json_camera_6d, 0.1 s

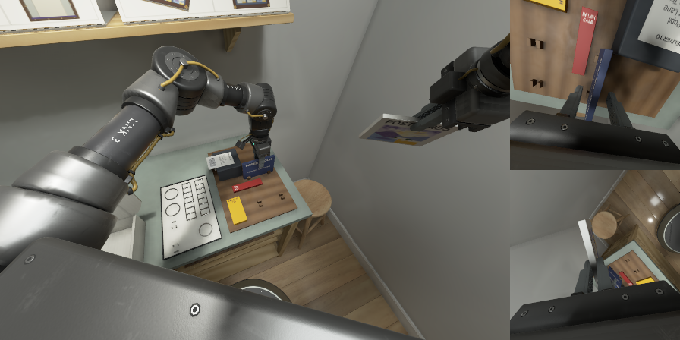R 340 -99 351, 10 23 97, -20 96 -21, 9. L 16 -41 734, 0 64 77, -36 -72 59, 45. Base. Head 13 50. Camera 648, 0 -64 -77
{"right": {"position": [0.340, -0.099, 0.351], "rotation": [0.975, 0.174, -0.139, -0.201, 0.958, -0.206], "gripper": 0.009}, "left": {"position": [0.016, -0.041, 0.734], "rotation": [-0.932, 0.277, -0.233, -0.362, -0.718, 0.594], "gripper": 0.045}, "base": [0.000, 0.000, 0.000], "head": [0.221, 0.880]}

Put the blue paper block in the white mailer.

{"right": {"position": [0.340, -0.099, 0.351], "rotation": [0.975, 0.174, -0.139, -0.200, 0.958, -0.205], "gripper": 0.000}, "left": {"position": [0.016, -0.037, 0.738], "rotation": [-0.932, 0.279, -0.231, -0.362, -0.719, 0.593], "gripper": 0.045}, "base": [0.000, 0.000, 0.000], "head": [0.219, 0.880]}
